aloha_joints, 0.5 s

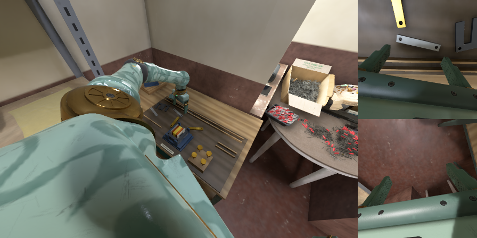R joints 66 47 -77 122 107 -114 110, 371 -187 976, 0 -1 -100, 0 100 -1, 110. L joints 65 69 -89 60 116 -76 20, 403 598 873, -5 0 -100, -16 99 0, 102. Torso joints 402. Base. Head 60 48. Camera 85 68 1438, 34 58 -74, 86 -51 0
[1.133, 1.211, -1.557, 1.048, 2.019, -1.324, 0.347, 0.93, 1.154, 0.826, -1.339, 2.133, 1.876, -1.998, 1.918, 1.00, 0.402, 0.000, 0.000, 0.000, 1.039, 0.835]

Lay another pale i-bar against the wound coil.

[1.097, 1.197, -1.556, 1.033, 2.000, -1.263, 0.312, 0.93, 1.154, 0.826, -1.339, 2.133, 1.876, -1.998, 1.918, 1.00, 0.402, 0.000, 0.000, 0.000, 1.038, 0.835]
